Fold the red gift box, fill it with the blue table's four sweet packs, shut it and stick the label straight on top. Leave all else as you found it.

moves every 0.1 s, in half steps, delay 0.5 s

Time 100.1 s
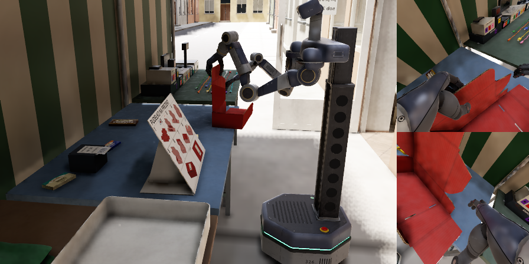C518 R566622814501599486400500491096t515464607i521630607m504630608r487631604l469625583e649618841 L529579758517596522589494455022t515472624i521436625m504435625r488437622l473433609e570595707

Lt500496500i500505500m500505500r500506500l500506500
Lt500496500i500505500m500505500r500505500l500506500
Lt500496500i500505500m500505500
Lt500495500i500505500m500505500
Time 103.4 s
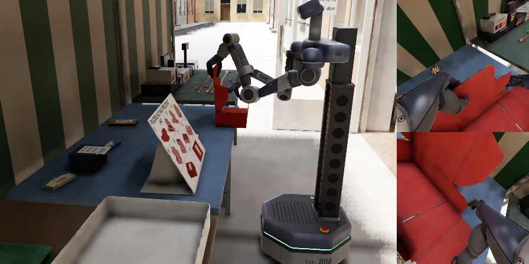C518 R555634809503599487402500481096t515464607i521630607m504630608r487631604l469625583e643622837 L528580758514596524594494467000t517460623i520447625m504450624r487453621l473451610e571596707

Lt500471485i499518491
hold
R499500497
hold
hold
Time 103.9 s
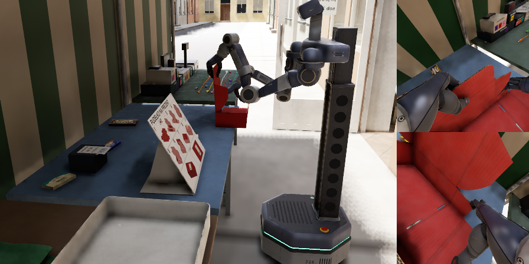C518 R555634807502599487402500482096t515464607i521630607m504630608r487631604l469625583e643623837 L528580758514596524594494466000t517460623i520447625m504450624r487453621l473451610e571596707

hold
R511498493500502500500 L503514497
R522498486502506501500 L503518497t498470486i496519491m500506497
R532498482504508501500
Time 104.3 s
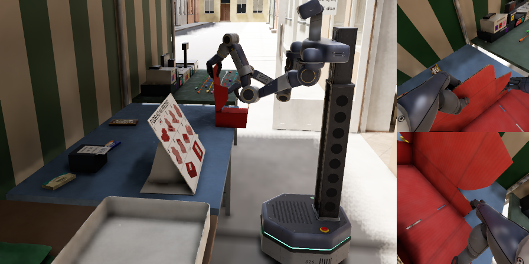C518 R554634807502599487402500482096t515464607i521630607m504630608r487631604l469625583e643623837 L528580758514596524594494467000t517460623i523447625m504450624r487453621l473451610e571596707

R537500479504510501500i501500500
R537500479504510499500 Lt503469484i497517492m501507496r501503499
R534498482503508499500e520510486
R520498490i501499501e513504494 L501518498
Re504500499
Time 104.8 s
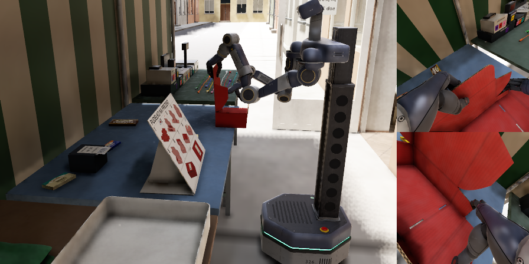C518 R558634805502599487401500485096t515464607i520630607m504630608r487631604l469625583e646625834 L528580758514596525594495467000t517460624i523447625m504450624r487453621l473451610e571596707

R501500498502500501500
Ri501499502
hold
Ri500498502 Lt501470485i498518492r501504498
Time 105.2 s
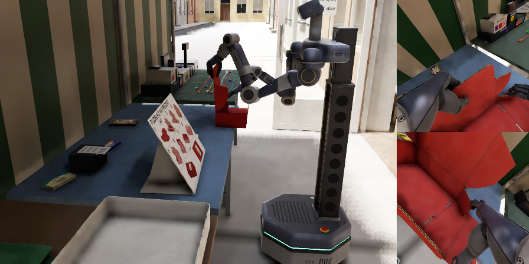C518 R565634801501599489400500492096t515464607i521631606m504630608r487631604l469625583e650628830 L528580758514596525594495467000t517459624i521447625m504450624r487453622l473451610e571596707

hold
Rt500501501i500495503m500499501r500499501l500499501
R501500490501508498500t500508507i500488510m500491508r500491508l502492509
R502500477503522499500t500512510i500486511m500488510r500488510l502490510
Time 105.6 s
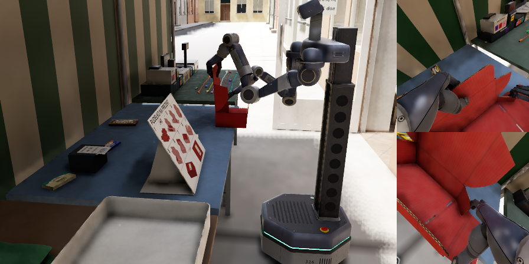C518 R565634802500599490400499492096t515464607i521631607m504630608r487631604l469625583e651628830 L528580758514596525594495467000t517459624i521447625m504450624r487453622l473451610e571596707

R502500471504530499500t500511508i500501499m500488509r500487510l502491509
R502500469504530499500t501508505m500487508r500487508l501490508
R492498474504522499500t503506503m500488507r500487507l500490508
R479494486t505505503m500488505r500488505l500490507
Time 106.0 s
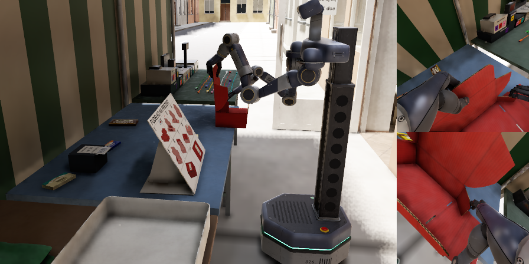C518 R565634801500599490400500495096t515466609i521626611m504628611r487628607l470622586e650628830 L528580758514596525594495467000t517460624i522447626m504450624r487453622l473451610e571596707

R478494496500504500500t505504503m500488502r500489502l500490506 Lt503470484r502507497l500501499
R484494498t505506504m500489501r500489501l501492505
R488494498t506508505m500487501r500488500 Lr501506497
R490494499497502501500t506509504m500488500r500488500l500496502
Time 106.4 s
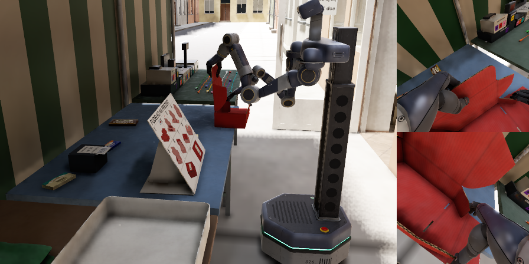C518 R565634796499600492401500513096t510476616i521626611m504613622r487613618l472611598e644630827 L528580758514596524594495467000t517460624i522447625m504449624r487451622l473451610e571596707

R492496497t505512503m500495500r500495500l500495502
R495496496t504511502m500496500r500497500l500495502
R498496495t503506501l500495502
R498496495499500502500t502508500
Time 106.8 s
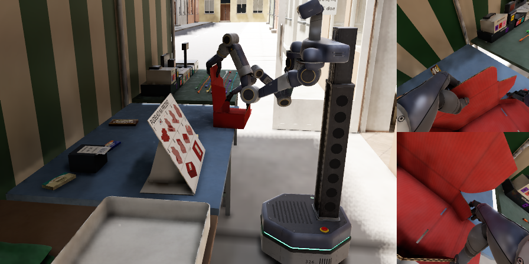C518 R561633796499600493401500516096t510483620i521627610m504598625r487598622l472599605e640628829 L527580758514596524594495466000t517460623i522448625m504449624r488451622l472451609e571596707

R498496495t502505500m500501500
R498496493498500499500t502504500
Ri500498501m500499499r500513500l499511495
R499498496t501514500i500492504m500495499
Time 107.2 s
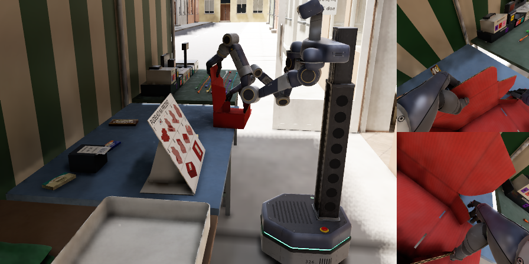C518 R560631795499600491401500516096t513497624i521627610m504589626r487589622l473590609e638628830 L528580758514596524594495466000t517460623i522448625m504449624r487451622l472451609e571596707

R499496496t501528498i500487506m500491499
R498496493t502534495i500486506m500490499
R499498491t501523496i500490504
R501498492t501518494i500483509m500486498r500493500l500498501
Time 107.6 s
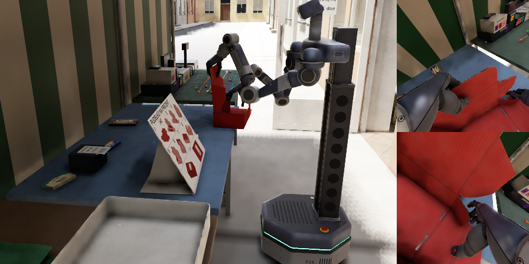C518 R559631794499600490401500516091t515503624i521627610m504590626r487589622l473590609e637628830 L528580758514596524594495466000t517460623i522448625m504449624r487451622l472451609e571596707

R501498492499500502500t498470504i501481508m500509501r500488501l500493503
R500498489t498466505i500480506m500514502r500489500e497498503
R498500487498500499500i500488502m501516501
R498500487496500499500i500492501m501504500
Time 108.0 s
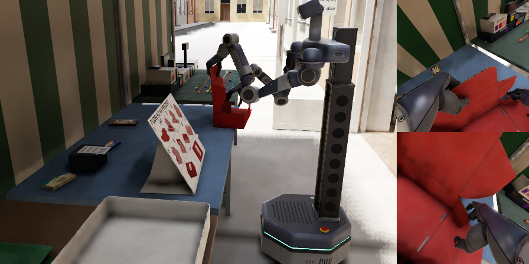C518 R559630793499599490401500516048t517533622i521612616m504581624r487601622l473597606e636627830 L528580758514596524594495466000t517460623i522448625m504449624r487451622l472451609e571596707

R498500480496500501500i500494500m500498499r500499500
R498500470496500501500i501495500
R497500461496498501500i501497500
R494500458496500501500
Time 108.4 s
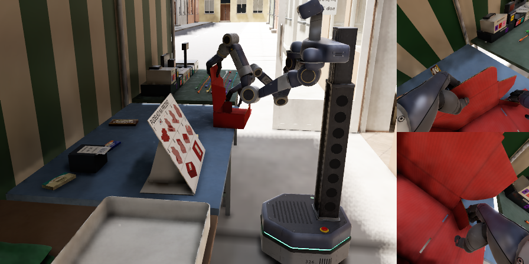C518 R558630791498599490401499516063t515512625i521592625m504588626r488589622l473591609e635627830 L528580758514596524594495466000t517460623i522448625m504449624r487451622l472451609e571596707

R493500455496500501500i501501500
R493500455496500501500i501502500
R495500466i501502500
Ri501503500
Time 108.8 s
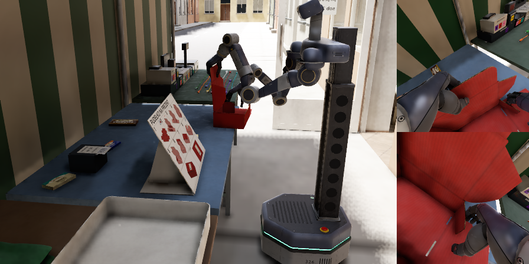C518 R558630786498599486401500516065t515506625i520584625m504588625r488588622l473590609e632628828 L528580758514596524594495466000t517460623i522448625m504449624r487451622l472451609e571596707

hold
R500500500i501503500
Ri500503500
hold
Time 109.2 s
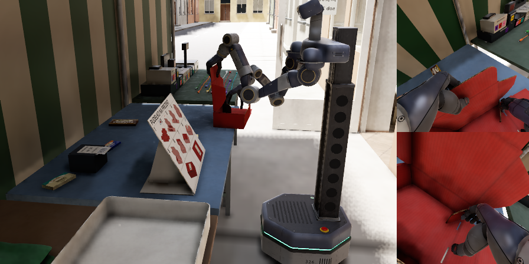C518 R556630777498599483401500517065t515506625i521585625m504588625r488588622l473590609e626628826 L528580758514596524594495466000t517460623i522448625m504449624r487451622l472451609e571596707

hold
Ri500502500
R499500502
Ri500502500e500496506
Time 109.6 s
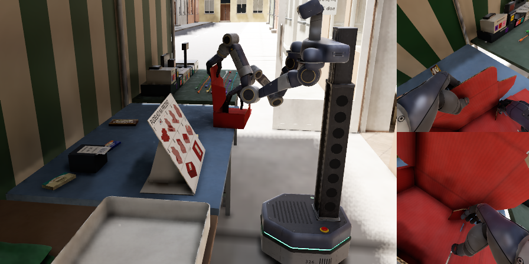C518 R556630776497599483401500517066t515506625i522586626m504588625r488588622l473590609e626628826 L528580758514596524594495466000t517460623i522448625m504449624r487451622l472451609e571596707

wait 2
R498500487497500501500t500494499i500509499m500506500r500506500l500505498 L504516499
R497500478496500501500t500485499i500519498m500514500r500515500l500511495
R496500475496500501500t500482498i500521496m500516499r500518499l499514493 L503514499
R495500477496498501500m501516499
